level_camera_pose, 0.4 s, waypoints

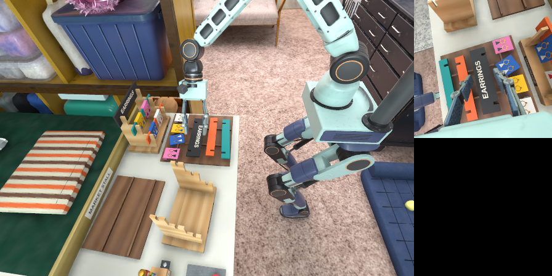R -86 582 527, -6 89 -45, -99 1 13, 59. Base. Camera 642, -5 77 63, 100 7 0
R479646382494589455401501513059 B500500500

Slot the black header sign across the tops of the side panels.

R479652382494589455401500513059
